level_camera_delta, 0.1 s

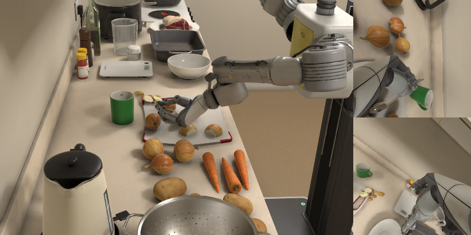R -8 392 1775, 0 100 0, -100 0 -7, 104, tips 9 -10 133, 25 112 135, 7 113 135, -11 113 131. L -32 644 1324, -84 4 54, 34 -73 59, 0, tips 17 -44 133, 23 -57 135, 7 -55 135, -11 -53 130. Camera 754, 1 46 89, 100 -3 0

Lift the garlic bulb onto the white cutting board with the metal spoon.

R500500500500500500500 L489495488499499502501t496469484i499517492m499510495r499503499
